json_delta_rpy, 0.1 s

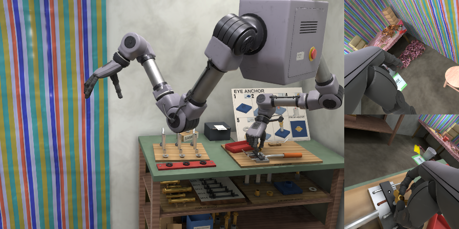R 233 -337 52, -8 0 -100, 2 100 0, 3, tips 16 33 108, 22 57 110, 5 44 63, -12 42 56, -28 39 51. L 507 353 383, 5 0 -100, -68 -73 -4, 96, tips 15 12 123, 26 -105 124, 5 -106 125, -16 -106 122, -40 -102 103. Base. Camera -596 1169 704, 65 -70 -28, -73 -69 3

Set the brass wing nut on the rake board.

{"right": {"position": {"x": -1.7, "y": -7.1, "z": 1.1}, "rotation": {"roll": 0.0, "pitch": 0.0, "yaw": -1.6}, "grip": 0.00}}
